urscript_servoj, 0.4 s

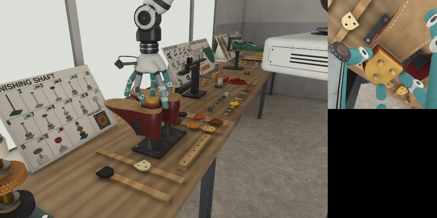R joints -36 40 104 0 36 119, 485 313 209, -1 0 -100, 13 -99 0, 56, tips 0 -37 147, 91 -30 143, 21 29 146, -22 28 146, -91 -30 144. Torso joints 835. Camera -109 771 464, 70 -61 -37, -66 -75 -1
servoj([-0.6313, 0.7041, 1.8101, 0.0073, 0.6345, 2.0699])
rq_move(165)
set_thumb([0.000, -0.037, 0.147])
set_index([0.091, -0.030, 0.143])
set_middle([0.021, 0.029, 0.146])
set_ring([-0.022, 0.028, 0.146])
set_little([-0.091, -0.030, 0.144])
set_torso([0.835])

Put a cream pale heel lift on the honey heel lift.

servoj([-0.6305, 0.6903, 1.8132, 0.0087, 0.6450, 2.0681])
rq_move(154)
set_thumb([0.000, -0.039, 0.147])
set_index([0.112, -0.037, 0.130])
set_middle([0.023, 0.032, 0.146])
set_ring([-0.023, 0.031, 0.146])
set_little([-0.111, -0.036, 0.131])
